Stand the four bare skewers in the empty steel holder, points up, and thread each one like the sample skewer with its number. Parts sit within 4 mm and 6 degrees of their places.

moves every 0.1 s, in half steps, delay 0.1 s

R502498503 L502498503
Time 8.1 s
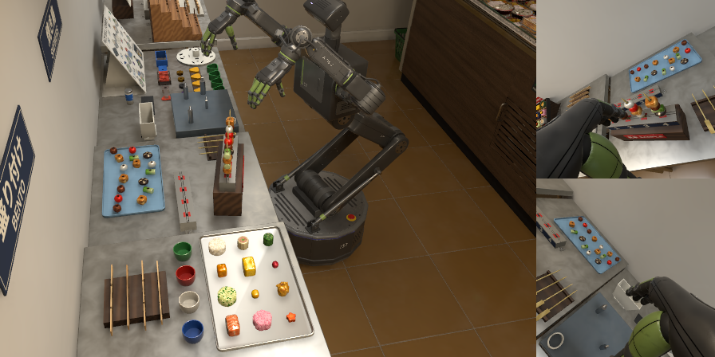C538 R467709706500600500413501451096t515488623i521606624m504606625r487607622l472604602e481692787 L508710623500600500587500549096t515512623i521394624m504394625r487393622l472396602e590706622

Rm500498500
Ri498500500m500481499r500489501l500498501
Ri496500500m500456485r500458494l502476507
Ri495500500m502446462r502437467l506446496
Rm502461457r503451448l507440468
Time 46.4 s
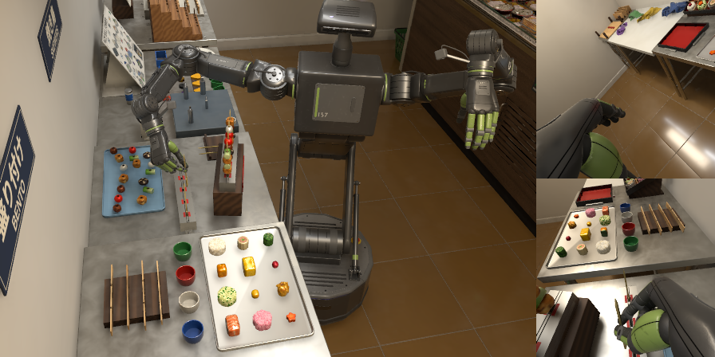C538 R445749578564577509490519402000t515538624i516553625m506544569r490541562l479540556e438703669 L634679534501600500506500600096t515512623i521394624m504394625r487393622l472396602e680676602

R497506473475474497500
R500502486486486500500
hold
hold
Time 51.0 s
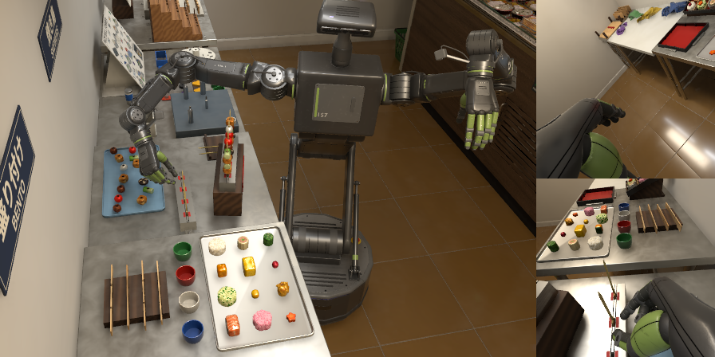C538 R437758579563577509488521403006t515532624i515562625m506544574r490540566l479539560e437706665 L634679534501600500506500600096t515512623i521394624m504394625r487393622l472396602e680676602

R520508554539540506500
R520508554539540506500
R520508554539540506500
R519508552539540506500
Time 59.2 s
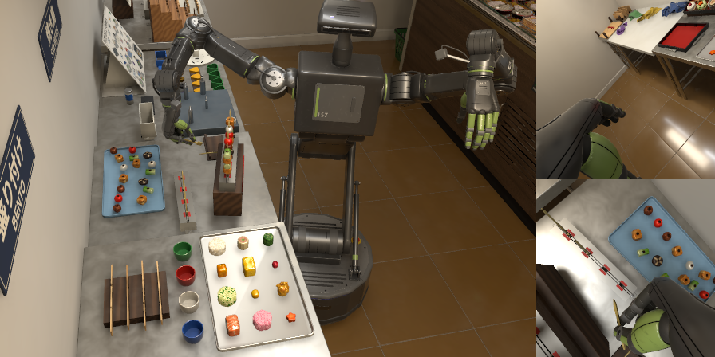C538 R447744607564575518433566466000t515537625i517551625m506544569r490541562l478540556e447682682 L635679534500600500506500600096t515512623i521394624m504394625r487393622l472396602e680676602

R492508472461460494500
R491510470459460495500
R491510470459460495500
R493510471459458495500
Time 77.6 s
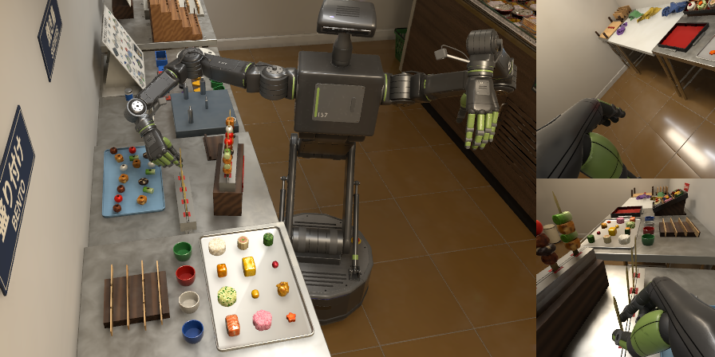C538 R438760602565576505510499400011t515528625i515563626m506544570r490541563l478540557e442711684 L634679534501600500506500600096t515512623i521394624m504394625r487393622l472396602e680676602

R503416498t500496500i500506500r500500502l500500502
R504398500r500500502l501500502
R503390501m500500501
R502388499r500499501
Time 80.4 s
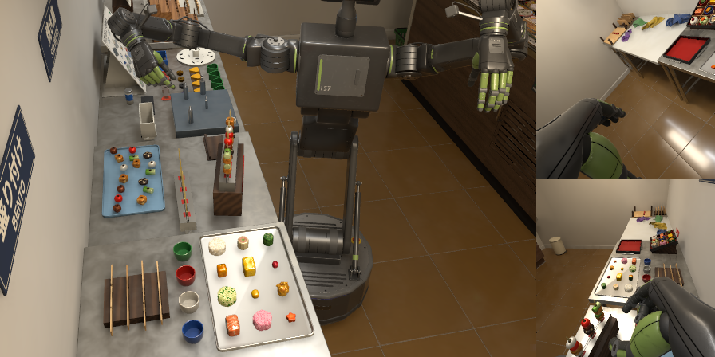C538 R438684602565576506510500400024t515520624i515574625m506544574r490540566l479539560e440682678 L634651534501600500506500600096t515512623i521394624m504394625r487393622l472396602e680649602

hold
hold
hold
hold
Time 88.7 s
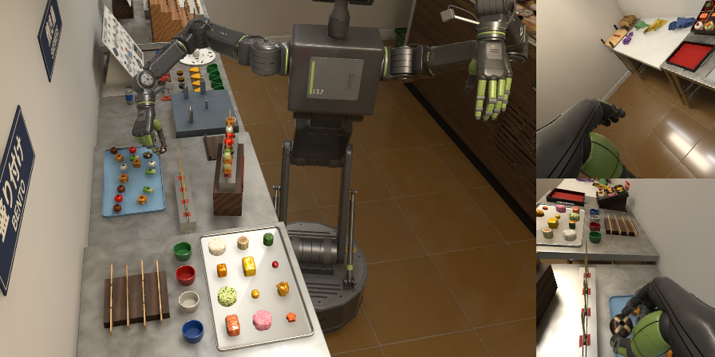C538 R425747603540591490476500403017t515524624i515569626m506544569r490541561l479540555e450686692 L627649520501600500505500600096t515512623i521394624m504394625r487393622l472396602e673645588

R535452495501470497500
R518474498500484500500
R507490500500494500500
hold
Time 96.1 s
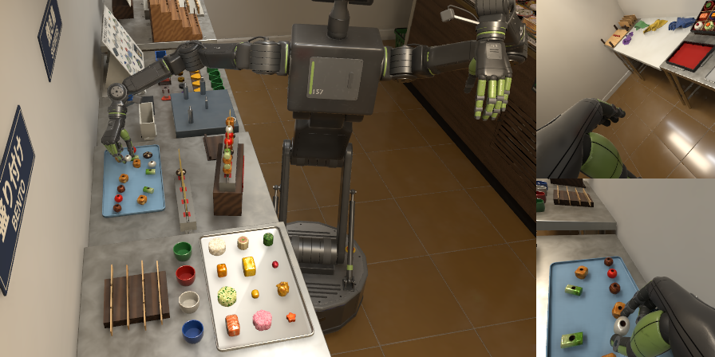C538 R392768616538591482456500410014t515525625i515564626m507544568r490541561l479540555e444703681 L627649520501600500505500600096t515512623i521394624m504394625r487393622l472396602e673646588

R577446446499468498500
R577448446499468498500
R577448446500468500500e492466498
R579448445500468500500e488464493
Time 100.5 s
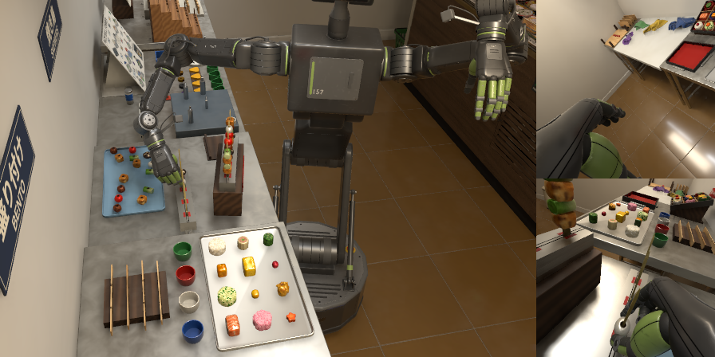C538 R442769587541591509522500402014t515525625i515564626m507544568r490541561l479540555e435692668 L627649520501600500505500600096t515512623i521394624m504394625r487393622l472396602e673645588

Rt500497500i500503500
R497494499t500495500i500505500
R481484496t500486499i500517499m500500502r500500502l500500502
R461476494t500490499i500514499m500499503r500499503l500499503
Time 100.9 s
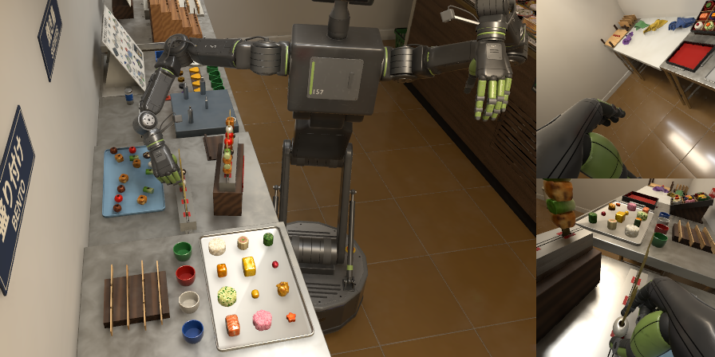C538 R440768586541591509522500402025t515518625i515572626m507544568r490541561l478540556e434692668 L627649520501600500505500600096t515512623i521394624m504394625r487393622l472396602e673645588

R444474505500514500500t500495499m500500505r500499503
R437478521500530500500i500502500
R443492541500542500500r500500502l501500501
R455502552498550501500m500500501l501500501
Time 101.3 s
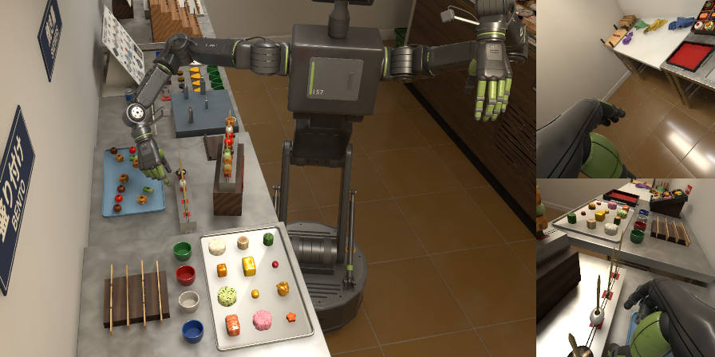C538 R429765588542591503508500400035t515513624i515581625m507544573r490540564l478539558e435692670 L627649520501600500505500600096t515512623i521394624m504394625r487393622l472396602e673645588

R463506557498552501500
R466506558501554502500l500500501
R466506555501554502500
R465506553500552500500
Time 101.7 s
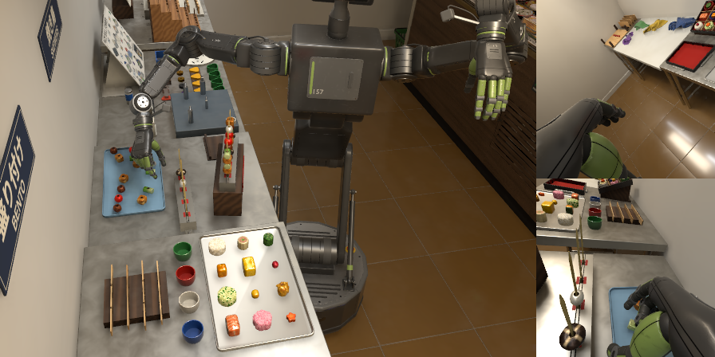C538 R419767601539591485464500407035t515513624i515581626m507543574r490540566l479539560e445690686 L627649520501600500505500600096t515512623i521394624m504394625r487393622l472396602e673645588

R465508553498552501500
R465508553498552501500
R465506553500552500500
R465506553500552500500
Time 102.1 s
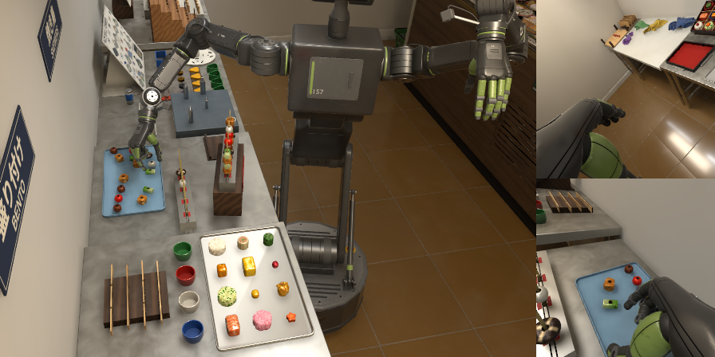C538 R412768610532591472435500424035t515513624i515581626m507543574r490540566l479539560e450687693 L627649520501600500505500600096t515512623i521394624m504394625r487393622l472396602e673645588

R467508552501552502500
R466508550501552502500
R466506548500552500500
R466506548498552501500
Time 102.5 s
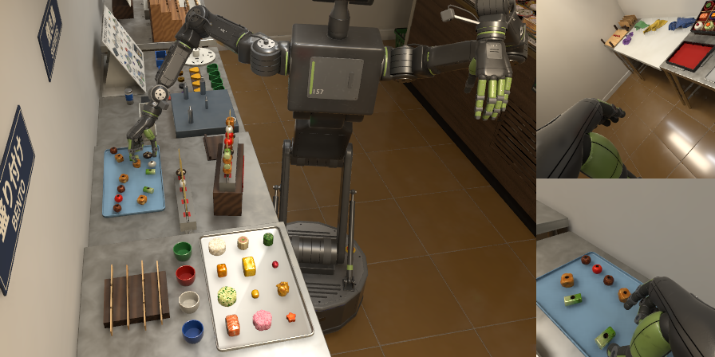C538 R404770621519591463411500455035t515513624i515581626m507543574r490540566l479539560e451677693 L627649520501600500505500600096t515512623i521394624m504394625r487393622l472396602e673645588

R472506542498544501500
R480504532501532502500
R489500516501518502500
hold
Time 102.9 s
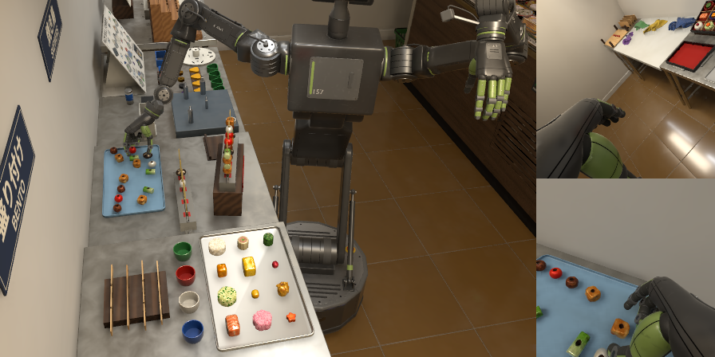C538 R398772629507591459402500482035t515513624i515581626m507543574r490540566l479539560e447668687 L627649520501600500505500600096t515512623i521394624m504394625r487393622l472396602e673645588

hold
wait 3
R501498497
hold
R502498499
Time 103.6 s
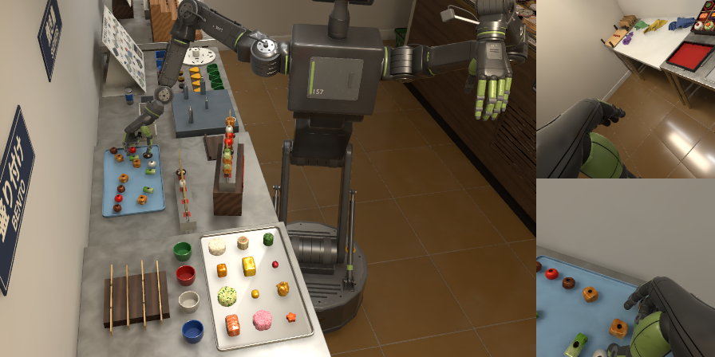C538 R397772629507591459401500483035t515513624i515581626m507543574r490540566l479539560e446667686 L627649520501600500505500600096t515512623i521394624m504394625r487393622l472396602e673645588

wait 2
R497512499t500505501i500495500
R493526497500498500500
R492534495i500495500e494540502
R494536499t500504500i500495500e498538504
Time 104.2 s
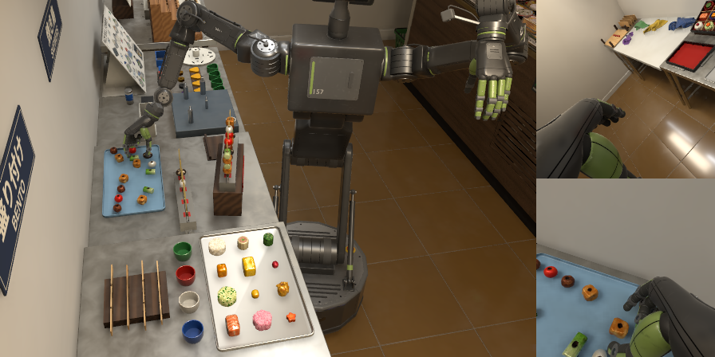C538 R397775628507591459402500483029t515516625i515577626m507543574r490540566l479539560e445670686 L627649520501600500505500600096t515512623i521394624m504394625r487393622l472396602e673645588

R497530499t500504500i500495500
R500520500t500505500i500494500
R503508501t500505500i500494500
Rt500505500i500494500
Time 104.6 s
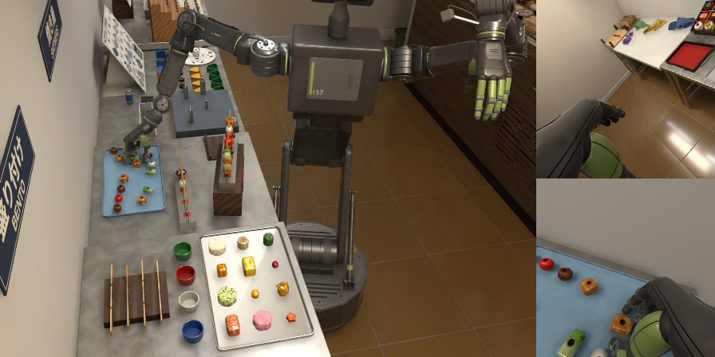C538 R396781628507591459402500482022t515521625i515571626m507543574r490540566l479539560e444677686 L627649520501600500505500600096t515512623i521394624m504394625r487393622l472396602e672646588

Rt500505500i500494500
Rt500506500i500494500
Rt500502499i500498499
Rt500505498i501495498m500500499r500500499l500500499
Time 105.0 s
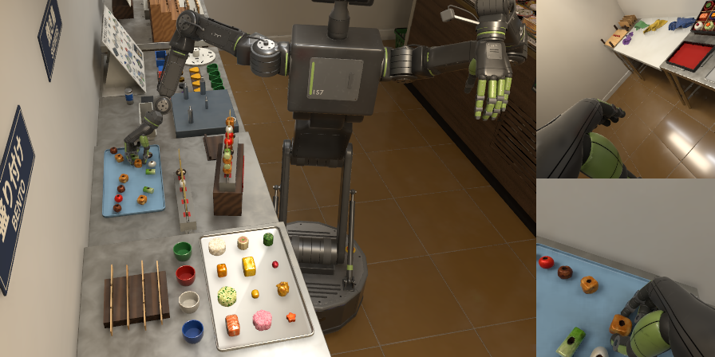C538 R396782628507591459402500482014t515526625i515566626m507543574r490540566l479539560e444677686 L627649520501600500505500600096t515512623i521394624m504394625r487393622l472396602e672646588

R500496500m500500497r500500497l500500497
R500494500t500506499i500494499
R500492500m500500497r500500497l501500497
R502488499
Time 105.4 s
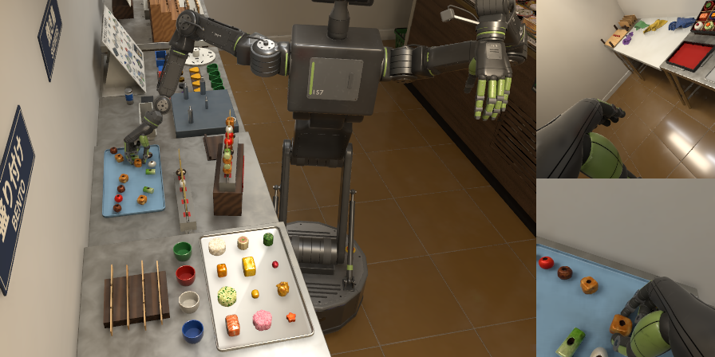C538 R396781628507591459402500482013t515526624i515565625m507544571r490540563l479539557e444677686 L627649520501600500505500600096t515512623i521394624m504394625r487393622l472396602e672646588

R504470495500498500500
R506452491500494500500i501495499m500500498r499501499l500501499
R519444471500482500500
R535444447500468500500
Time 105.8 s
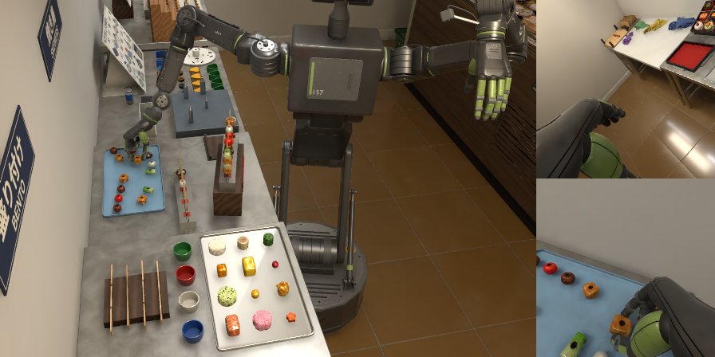C538 R396776627508591459402500480013t515526624i515565626m507544569r490540561l479539555e445672686 L627649520501600500505500600096t515512623i521394624m504394625r487393622l472396602e672646588

R545450429500456500500
R546456420500450500500
R550460418500448500500
R552460417500450500500
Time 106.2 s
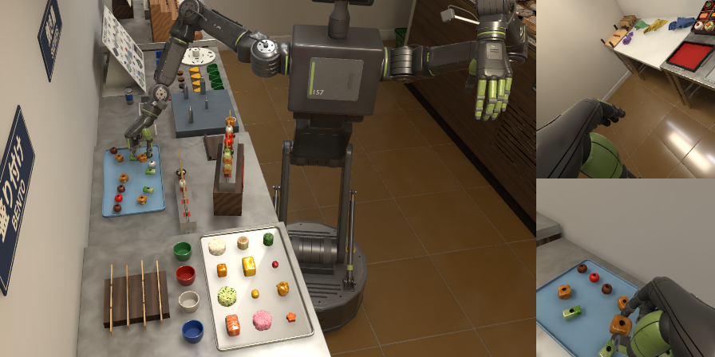C538 R405766614520591463412500453013t515527624i515565626m507544568r490541561l479540555e446668686 L627649520501600500505500600096t515512623i521394624m504394625r487393622l472396602e672646588

R552460417499450498500e486514485
R550460416499448498500e480522480
R550460416500448500500e477526475
R552460417500450500500e473524465
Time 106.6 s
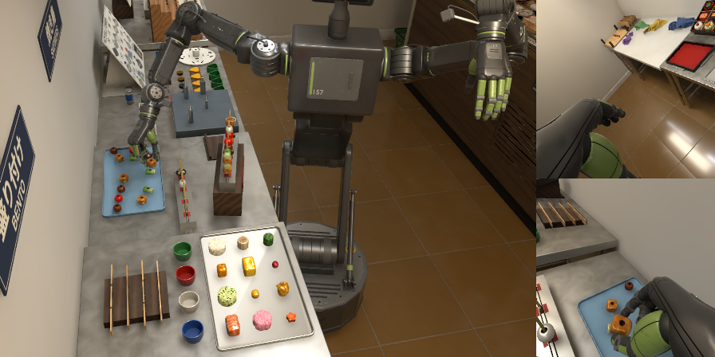C538 R416757597532591473436500423013t515527624i515565626m507544568r490541561l479540555e443671684 L627649520501600500505500600096t515512623i521394624m504394625r487393622l472396602e672646588

R553460416500450500500e468524454
R553460416499450498500e466520443
R553460416499450498500e465520434
R554462418500448500500
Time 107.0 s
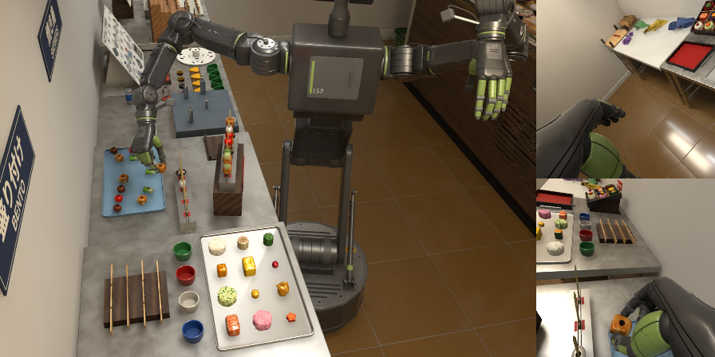C538 R427749579540591487469500405013t515527624i515565626m507544568r490541561l479540555e437675674 L627649520501600500505500600096t515512623i521394624m504394625r487393622l472396602e673645588

R553456416500448500500
R554460421500452500500
R547466432499460498500
R535474451500470500500
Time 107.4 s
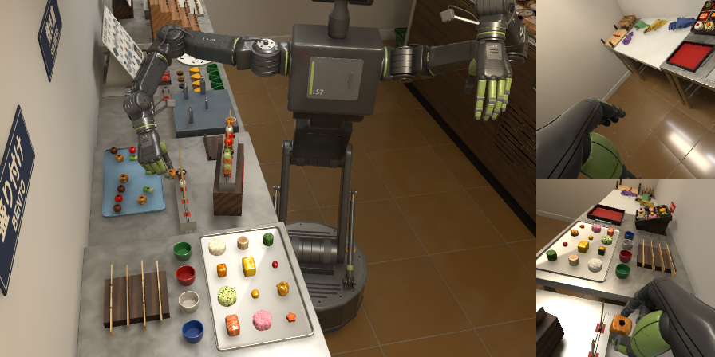C538 R438741562542591503507500400013t515527624i515565626m507544568r490541561l479540555e430680656 L627649520501600500505500600096t515512623i521394624m504394625r487393622l472396602e673645588

R520484475500484500500
hold
hold
hold
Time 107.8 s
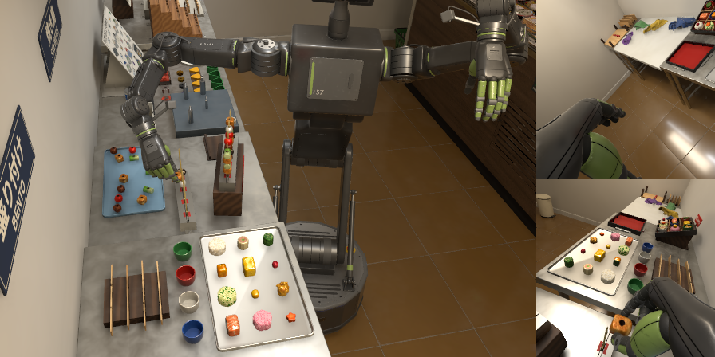C538 R443738555541591509521500402013t515527624i515565626m507544568r490541561l479540555e428681647 L627649520501600500505500600096t515512623i521394624m504394625r487393622l472396602e673645588

hold
hold
R501500502
hold
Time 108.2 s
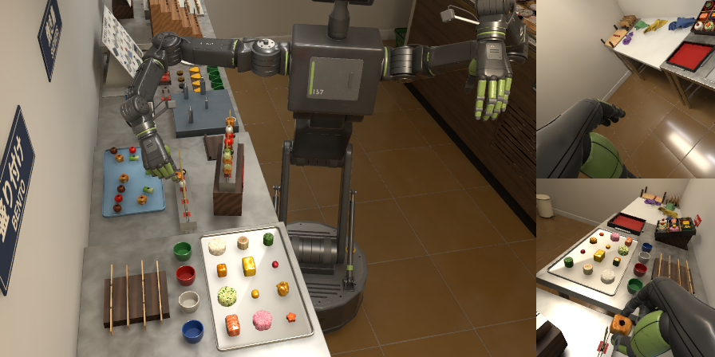C538 R443738556541591509521500402013t515527624i515565626m507544568r490541561l479540555e428681647 L627649520501600500505500600096t515512623i521394624m504394625r487393622l472396602e673645588

hold
hold
R523500507
R539504509
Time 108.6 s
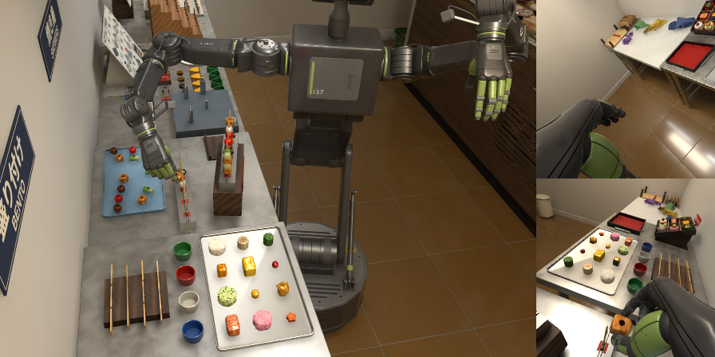C538 R443738556541591509521500402013t515527624i515565626m507544568r490541561l479540555e428681647 L627649520501600500505500600096t515512623i521394624m504394625r487393622l472396602e673645588

R530510507
R512514504
R503522501500498500500t501505499
R500530500
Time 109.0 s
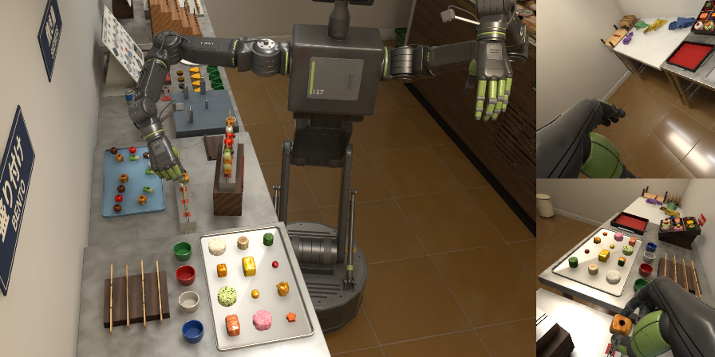C538 R448740557541591509520500402013t515527624i515565626m507544568r490541561l479540555e428681649 L627649520501600500505500600096t515512623i521394624m504394625r487393622l472396602e673645588

R501540502
R502548503
R501562502
R501572502
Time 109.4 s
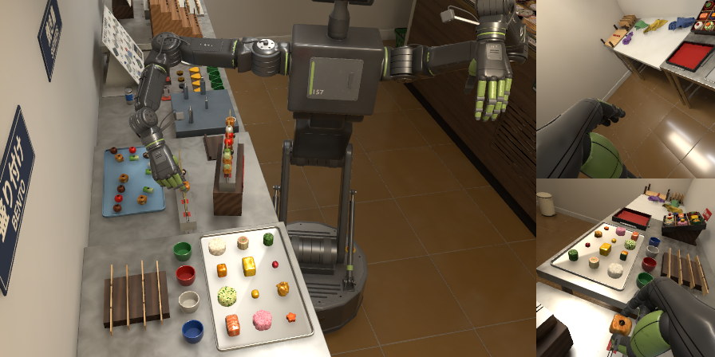C538 R448749557541591509521500402013t515527624i515565626m507544568r490541561l479540555e428681646 L627649520501600500505500600096t515512623i521394624m504394625r487393622l472396602e673645588

R501576502
R501568502
R502550503
R500532504
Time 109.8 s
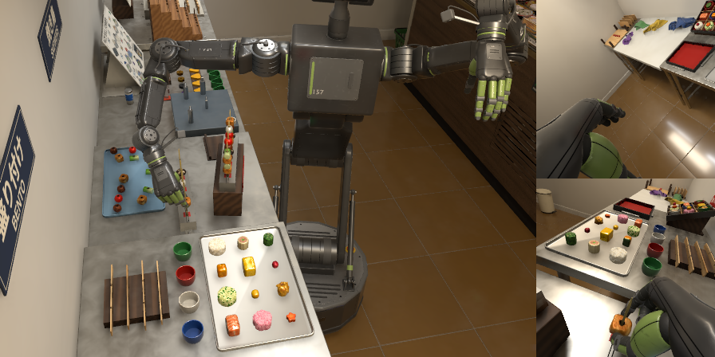C538 R448767556542590509521500402013t515527624i515565626m507544568r490541561l479540555e428684638 L627649520501600500505500600096t515512623i521394624m504394625r487393622l472396602e673645588

R499514503
hold
hold
hold
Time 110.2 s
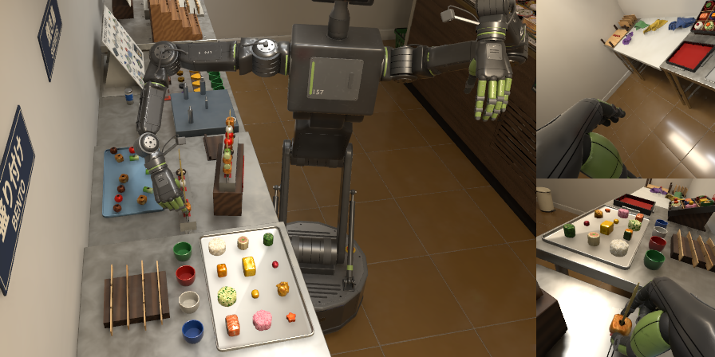C538 R448770557541591509521500402013t516527624i515565626m507544568r490541561l479540555e428685637 L627649520501600500505500600096t515512623i521394624m504394625r487393622l472396602e673645588

Rt500503500i500496499
R503500501t500501500i500499500
Rt500499500i500501500
R498496501t500497500i500504500
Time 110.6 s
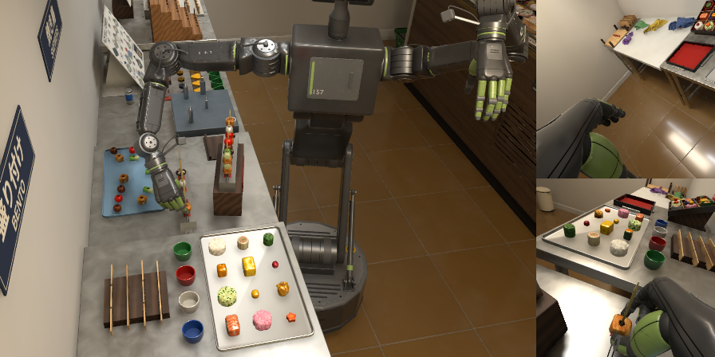C538 R448770556541591509521500402014t515526625i515565626m507544568r490541561l479540555e428685637 L627649520501600500505500600096t515512623i521394624m504394625r487393622l472396602e673645588

R477484498t500495500i500505500
R456470495500502500500t500487500i500515500m500500502r500500502l500500502
R438454504500512500500t500490500i500512500
R432442520500522500500m499500505r500500502
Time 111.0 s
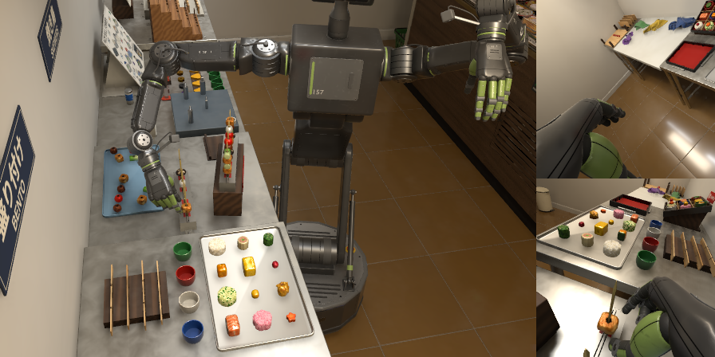C538 R441766556542591508520500402028t515517625i515576626m507544569r490541562l478540556e428684637 L627649520501600500505500600096t515512623i521394624m504394625r487393622l472396602e673645588

R430432540498534501500r500500502l500500502
R436426553498544501500r500500502e511478595
R440424558500548500500m500500501r500500502
R441430559500548500500m500500501r500500502
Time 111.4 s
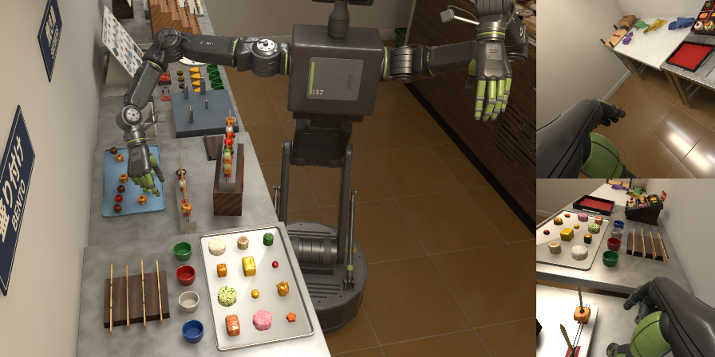C538 R427752564542591497492500400034t515513625i515580626m506544573r490541564l478540558e429680652 L627649520501600500505500600096t515512623i521394624m504394625r487393622l472396602e673646588

R436448560500550500500l501499501
R434472561500552500500
R437512562500554500500
R441548557500552500500
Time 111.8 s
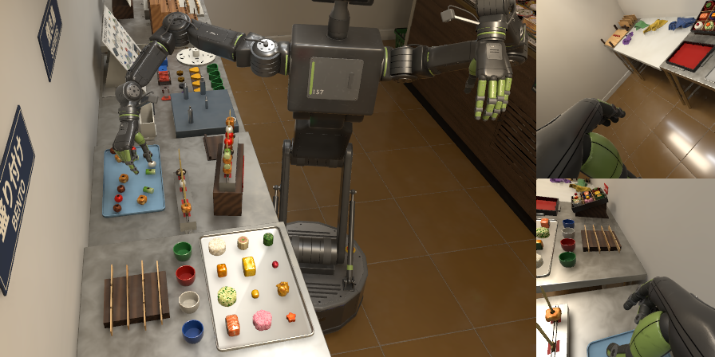C538 R412743576537591481456500410034t515513625i515580626m506544574r490541566l479539559e434673668 L627649520501600500505500600096t515512623i521394624m504394625r487393622l472396602e673646588

R446570553500550500500
R447576551500548500500
R449578550500546500500
R450576548499546503500
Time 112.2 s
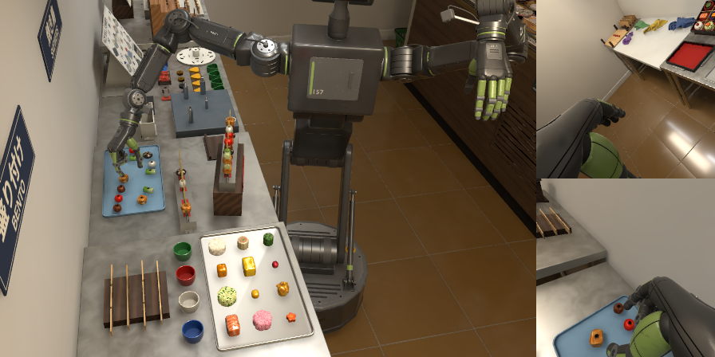C538 R400759586529591469426501432034t515513625i515580626m506544574r490541566l479539559e436672671 L627649520501600500505500600096t515512623i521394624m504394625r487393622l472396602e673646588

R458564541499540503500
R468548532501530502500
R485524517501516502500
R497508507
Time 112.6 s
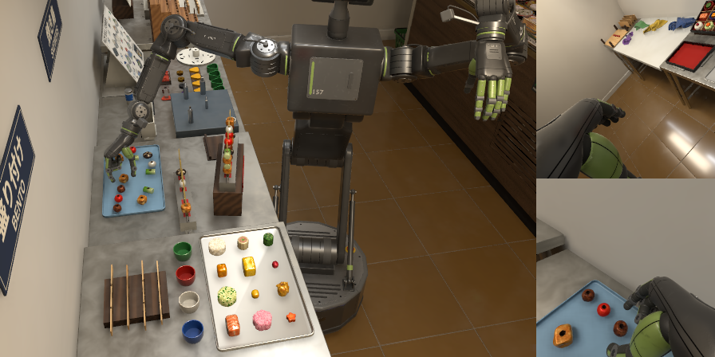C538 R391772594519591462411500454034t515513625i515580626m506544574r490541566l479539559e434675667 L627649520501600500505500600096t515512623i521394624m504394625r487393622l472396602e673646588

hold
hold
R501496502500500500500
hold
R499504498t500505500i500495500
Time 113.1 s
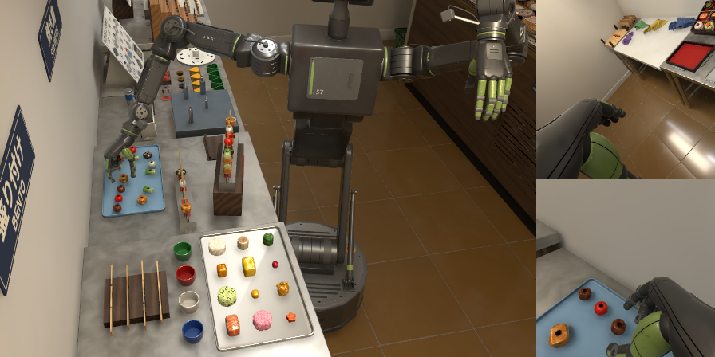C538 R391772594519591463411500455034t515513625i515580626m506544574r490541566l479539559e433675667 L627649520501600500505500600096t515512623i521394624m504394625r487393622l472396602e673646588

R496518493
R495528492t500505500i500495500
R494534494t500505500i500494500
R496532498i500494500
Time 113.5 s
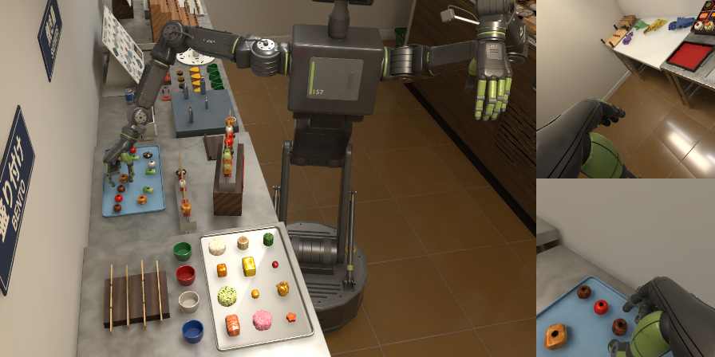C538 R390777593519591463411500454026t515518625i515575626m506544574r490541566l479539559e433679666 L627649520501600500505500600096t515512623i521394624m504394625r487393622l472396602e673646588

R500526500t500505500i500493500
R501514502t500505500i500493500
R501504502t500505500i500493500
Rt499506500i500493500
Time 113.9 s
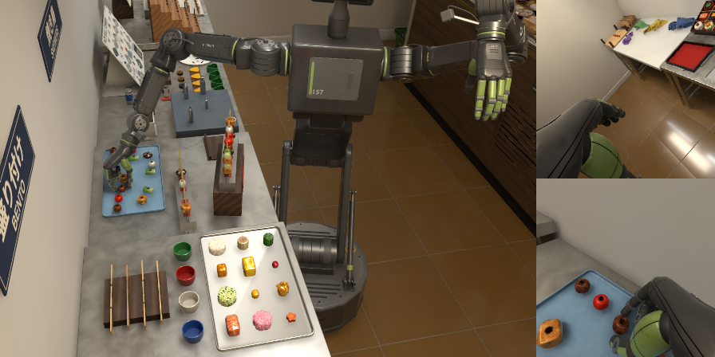C538 R389782593519591463411500454016t516524625i516567626m506544574r490541566l479539559e433685665 L627649520501600500505500600096t515512623i521394624m504394625r487393622l472396602e673646588

Rt499506499i500493499
Rt500503499i500495499
Rt501505498i501494498m500500498r500500498l500500499
R503496501m500500497r500500497l500500497
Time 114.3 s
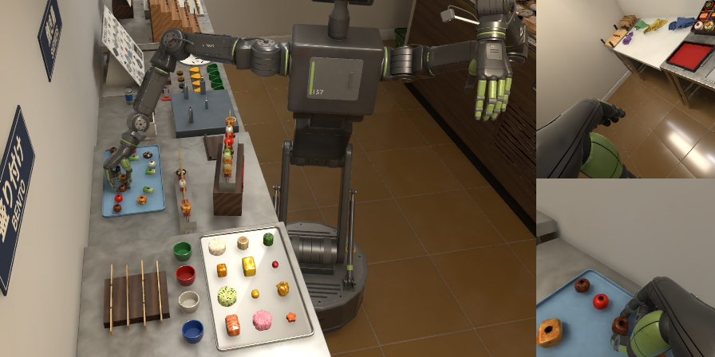C538 R389782593519591463411500454012t515526625i515563626m506544574r490541566l479539559e433685665 L627649520501600500505500600096t515512623i521394624m504394625r487393622l472396602e673646588

R503494501t501507499i501494499m500500497r500500497
R503492501t500506499m500500497r500500497l501501498
R503492501
R503480501
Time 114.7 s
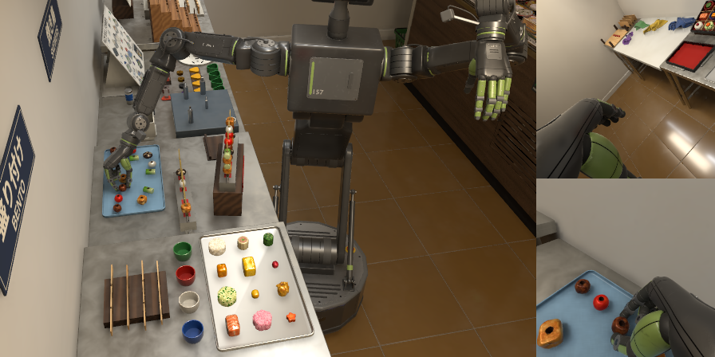C538 R389781593519591463411500454011t515527624i516562626m506544570r490540562l479540556e433685665 L627649520501600500505500600096t515512623i521394624m504394625r487393622l472396602e673646588

R503458498500498500500
R519442493500486500500
R541434483500470500500m500500498r500501499l500500499
R558436475500456500500
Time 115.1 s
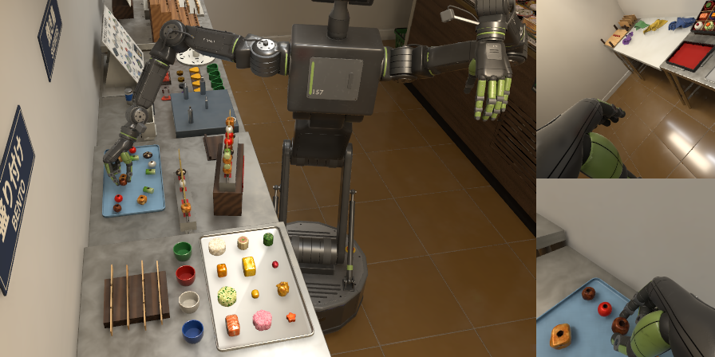C538 R392773591522591464414500448011t515527624i516561626m506544570r490541562l479540556e433679666 L627649520501600500505500600096t515512623i521394624m504394625r487393622l472396602e673646588

R567442471500450500500e516512537
R570446469499446498500e512514526
R571448466499446498500
R573448465500446500500
